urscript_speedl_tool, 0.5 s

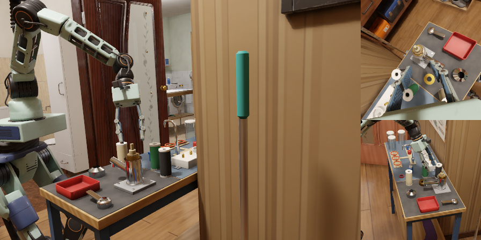R -180 210 938, 12 89 -45, -99 7 -13, 59. Camera 365, -1 17 99, 100 5 0

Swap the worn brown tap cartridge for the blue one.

speedl(in_tool([0.126, -0.009, 0.005, 0.04, 0.43, -0.31]), a=5)
rq_move(148)
